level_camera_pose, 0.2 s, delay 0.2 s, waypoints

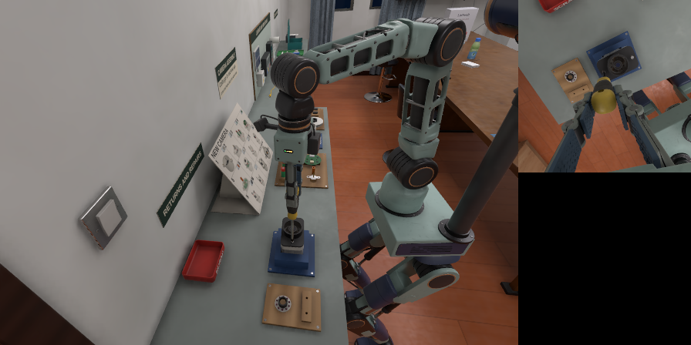R 52 433 470, 0 100 0, 33 0 94, 31. Base. Camera 731, -4 61 79, 100 7 0
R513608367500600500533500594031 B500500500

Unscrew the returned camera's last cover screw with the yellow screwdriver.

R513609368501600500531499595000 B499500500
